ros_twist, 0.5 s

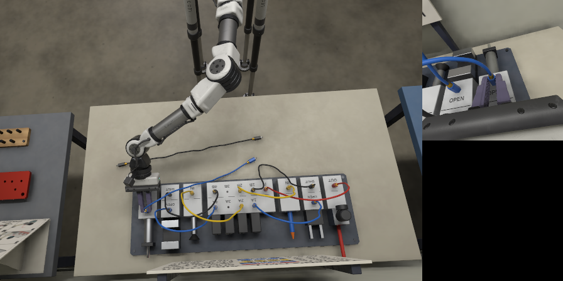R 959 -331 74, 83 0 -55, 0 -100 0, 14. Base. Camera 1089 -66 1110, -33 -3 -94, 5 100 -4

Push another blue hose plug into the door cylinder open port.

twist: {linear: {x: 0.001, y: -0.001, z: 0.018}, angular: {x: -0.01, y: -0.01, z: 0.00}}
gripper: {position: 0.024}
cmd_vel: {linear: {x: 0.000, y: 0.000}, angular: {z: 0.000}}
